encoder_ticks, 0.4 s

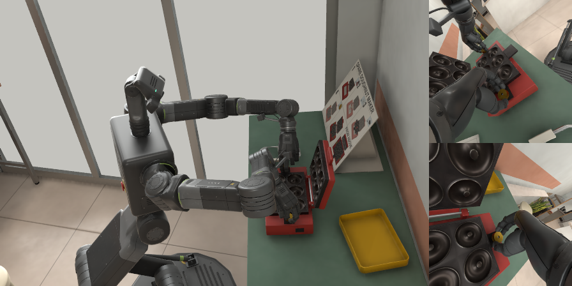R joints 118 46 -124 122 73 -97 144, 424 -286 85, -1 0 -100, 32 -95 0, 22, tips 15 28 124, 24 66 126, 6 66 126, -10 40 66, -22 39 60. L joints 80 6 -66 58 99 -87 -69, 520 -48 86, 1 0 -100, 44 90 1, 24, tips 15 -28 124, 24 -66 125, 7 -67 125, -10 -40 66, -22 -39 59. Torso joints 239. Base. Camera -36 -1360 1372, 17 76 -62, 94 -31 -12
3388,2572,636,3434,2874,941,3691,22,15,28,124,24,66,126,6,66,126,-10,40,66,-22,39,60,2960,2120,1299,2702,3179,1064,1266,24,15,-28,124,24,-66,125,7,-67,125,-10,-40,66,-22,-39,59,239,0,0,2048

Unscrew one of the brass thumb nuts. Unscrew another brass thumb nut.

3407,2569,622,3439,2883,950,3694,5,17,48,118,22,56,122,6,57,121,-10,40,61,-20,39,55,2965,2122,1300,2708,3178,1063,1272,5,17,-47,118,23,-57,122,6,-57,121,-10,-40,61,-20,-39,56,235,0,0,2048
